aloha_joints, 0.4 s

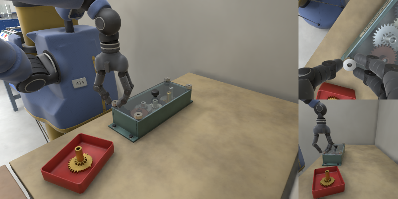R joints 144 35 -105 134 -71 43 157, 476 -102 926, 0 -1 -100, 83 56 0, 20, tips 0 -22 177, 15 21 178, -15 21 178. Torso joints 353. Base. Camera 1000 -501 1283, -58 65 -48, 74 67 0
[2.509, 0.605, -1.829, 2.338, -1.239, 0.746, 2.731, 0.13, 0.000, -0.022, 0.177, 0.015, 0.021, 0.178, -0.015, 0.021, 0.178, 0.353, 0.000, 0.000, 0.000]

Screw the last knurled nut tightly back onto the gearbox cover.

[2.527, 0.603, -1.854, 2.333, -1.223, 0.751, 1.934, 0.20, 0.000, -0.028, 0.176, 0.015, 0.025, 0.178, -0.015, 0.025, 0.178, 0.352, 0.000, 0.000, 0.000]
